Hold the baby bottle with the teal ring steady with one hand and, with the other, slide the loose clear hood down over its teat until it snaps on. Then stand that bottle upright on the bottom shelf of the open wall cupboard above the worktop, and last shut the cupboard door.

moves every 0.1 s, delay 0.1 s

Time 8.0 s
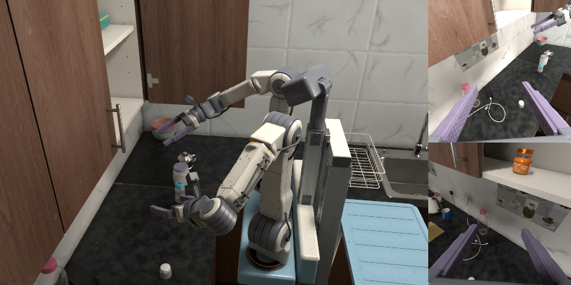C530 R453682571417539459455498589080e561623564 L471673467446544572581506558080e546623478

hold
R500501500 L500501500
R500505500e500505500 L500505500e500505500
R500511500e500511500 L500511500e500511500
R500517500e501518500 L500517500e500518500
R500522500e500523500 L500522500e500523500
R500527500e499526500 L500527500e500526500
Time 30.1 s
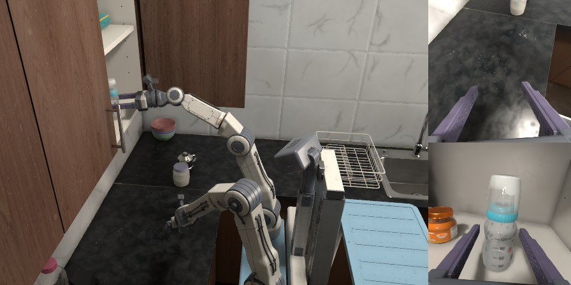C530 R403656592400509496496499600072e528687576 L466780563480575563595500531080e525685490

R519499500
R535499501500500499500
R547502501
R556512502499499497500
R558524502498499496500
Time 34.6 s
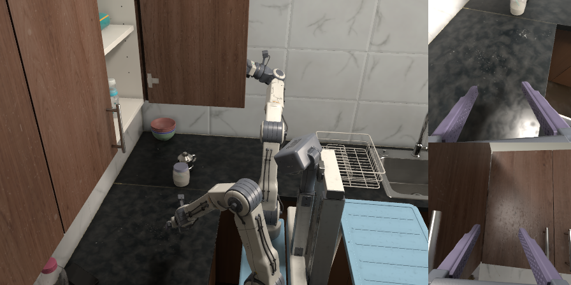C530 R509630653408460498497501600054e558685588 L466780563480575563595500531080e525685490

R504501461502494496462
R503501457502492495500
R502501454502491494500
R499501451503490494500
R496501447503489494500
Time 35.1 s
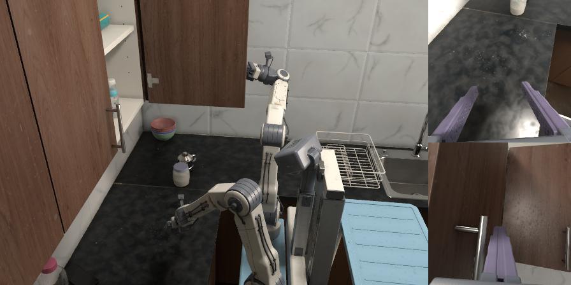C530 R511631637407466488488499599000e558683580 L466780563480575563595500531080e525685490

R491500439504487493500
R487501433504485492500
R481501430504483492500
R476501429505483492500
R471501431505483493500
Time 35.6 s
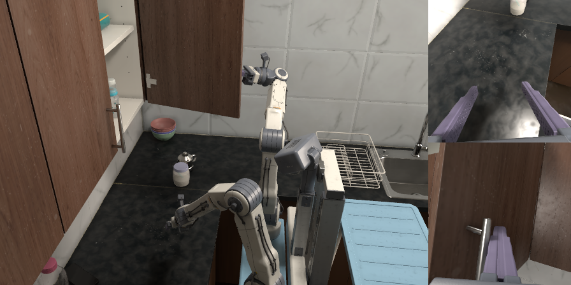C530 R508631614408476470470496595000e556682569 L466780563480575563595500531080e525685490

R467501434505484494500
R463500437504483494500
R458500439504482494500
R454500444504482495500
R451501448504483496500
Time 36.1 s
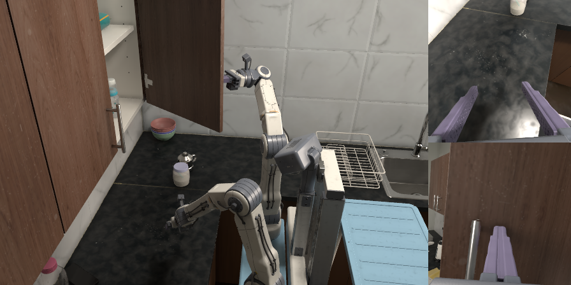C530 R492631584418487445445494583000e557682561 L466780563480575563595500531080e525685490

R448501454504485497500
R446500459503487498500
R444500465501489499500
R445500470500491500500
R446500476499494500500
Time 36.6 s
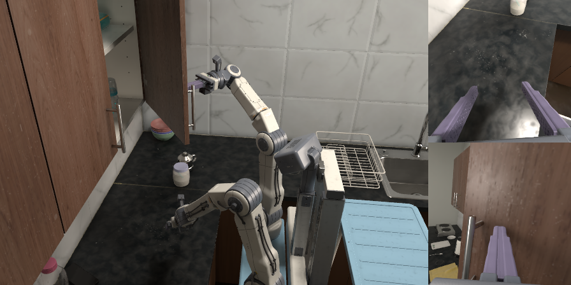C530 R471631565431493428429492570000e555682568 L466780563480575563595500531080e525685490

R448500480498496501500
R451500485497498501500
R454500489496499502500
R458500492496500502500
R462499494496501502500
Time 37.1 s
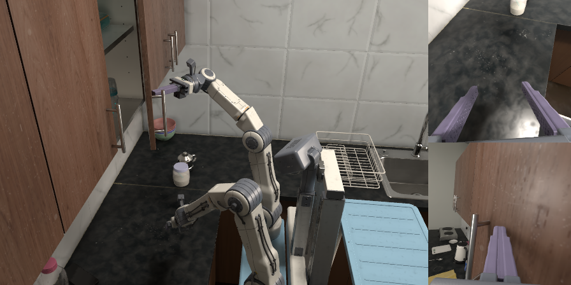C530 R451631557435490425425494566000e543683575 L466780563480575563595500531080e525685490

R466499496496502502500
R470499498496502502500
R474500499497502502500
R479500500497502502500
R483500500498502501500
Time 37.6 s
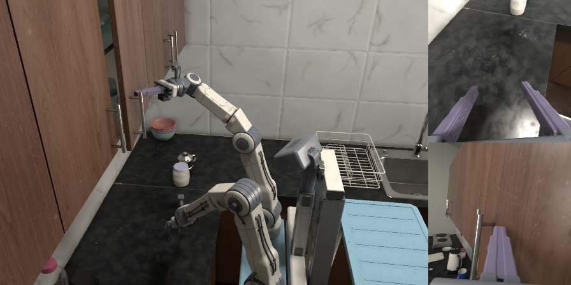C530 R437631555434484427426495567000e533685578 L466780563480575563595500531080e525685490

R488500500498502501500
R492499500
hold
hold
hold
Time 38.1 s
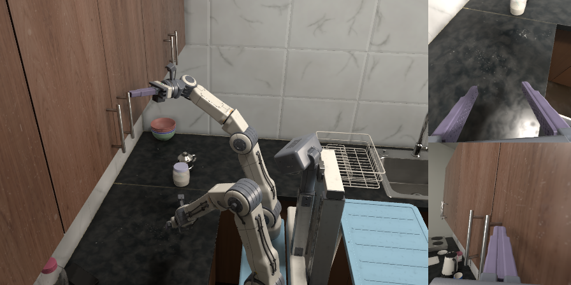C530 R433631555433482428428496569000e531686578 L466780563480575563595500531080e525685490

hold
R506501503500500500540
R514502507500500500540
R525507512501500498540
R533513515503500496540
R537525517506500493540
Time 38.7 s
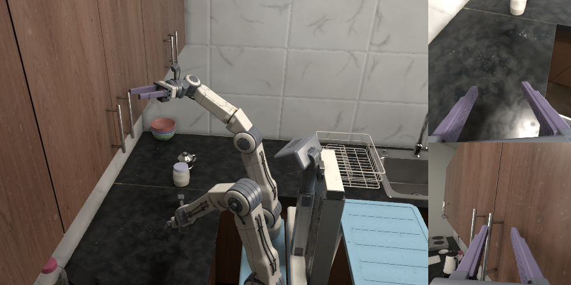C530 R438632558432483428428496569055e534685577 L466780563480575563595500531080e525685490

R538534516508500490500
R532539514509500488500
R525537510508500488500
R516531507507500490500
R510523504505500493500
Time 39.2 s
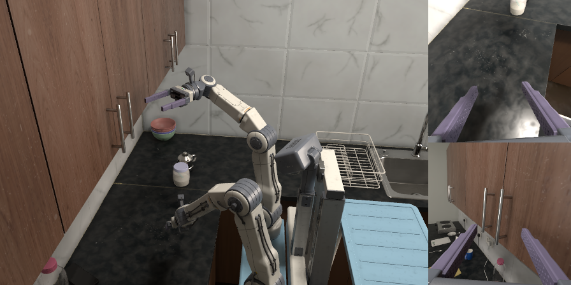C530 R451646564431500428428499569080e547682573 L466780563480575563595500531080e525685490

R506513502
R503506501502500498500
hold
hold
hold
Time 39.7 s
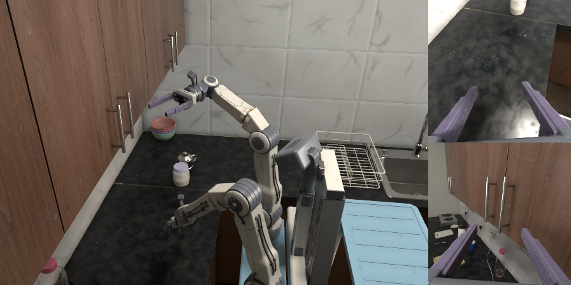C530 R454651565431506428428500569080e549682572 L466780563480575563595500531080e525685490

hold
hold
hold
hold
hold
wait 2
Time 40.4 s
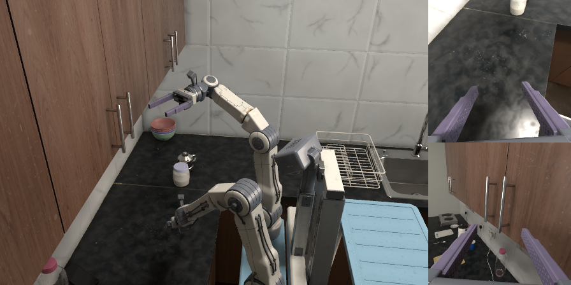C530 R453651565431506428428500569080e549682572 L466780563480575563595500531080e525685490

hold
hold
hold
hold
hold
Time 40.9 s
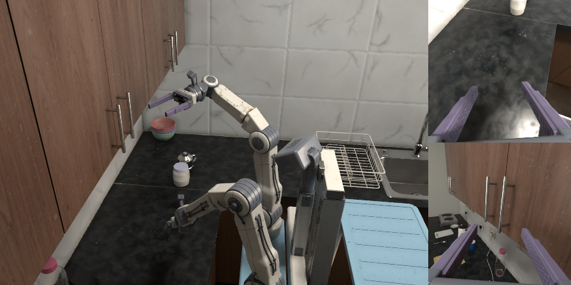C530 R453651565431506428428500569080e549682572 L466780563480575563595500531080e525685490

done
